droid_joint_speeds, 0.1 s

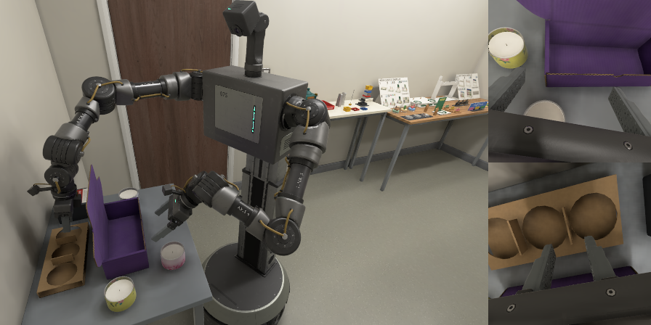R joints 94 21 -126 65 -57 8 -13, 666 -295 931, 15 -8 -99, -48 -88 0, 40. L joints 45 16 -59 118 -67 -63 -77, 491 -23 978, 57 -48 -67, -65 -76 -1, 110. Torso joints 825. Base. Camera 843 569 1608, -69 -51 -51, -62 78 6

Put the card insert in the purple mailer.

[-0.11, -0.04, -0.01, -0.09, 0.07, -0.04, -0.02, 0.64, 0.00, 0.01, 0.00, 0.01, -0.01, 0.00, 0.02, 0.00, -0.002, 0.000, 0.000, 0.00]
